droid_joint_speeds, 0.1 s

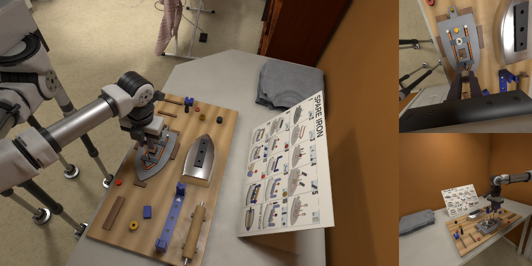R joints 73 102 -79 136 -74 88 -26, 565 -13 139, 0 0 -100, 100 0 0, 17. Torso joints 598. Base. Camera 786 -374 752, -10 59 -80, 96 27 7

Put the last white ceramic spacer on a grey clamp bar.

[-0.01, -0.02, -0.05, 0.04, -0.05, -0.03, 0.04, 0.92, 0.000, 0.000, 0.000, 0.00]
